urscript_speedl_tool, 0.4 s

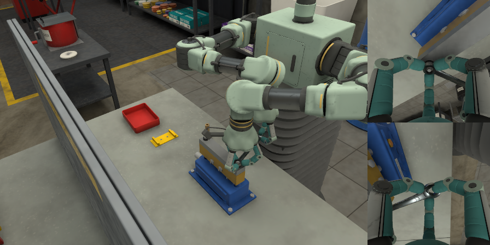R 200 621 713, 0 100 1, 100 0 -9, 18, tips 0 -17 131, 14 6 131, -16 10 131. L 116 619 597, 0 100 0, -39 0 92, 16, tips 0 18 131, 14 -8 132, -13 -7 131. Base. Camera 777, -4 60 80, 100 7 0

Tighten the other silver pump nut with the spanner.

speedl(in_tool([-0.026, 0.040, 0.001, 0.01, -0.01, 0.34]), a=5) # right
rq_move(249) # right
set_thumb([0.000, 0.000, 0.000]) # right
set_index([0.000, 0.000, 0.000]) # right
set_middle([0.000, 0.000, 0.000]) # right
speedl(in_tool([0.000, 0.000, 0.002, 0.00, 0.00, 0.34]), a=5) # left
rq_move(252) # left
set_thumb([0.000, 0.000, 0.000]) # left
set_index([0.000, 0.000, 0.000]) # left
set_middle([0.000, 0.000, 0.000]) # left
set_base([0.000, 0.000, 0.000])
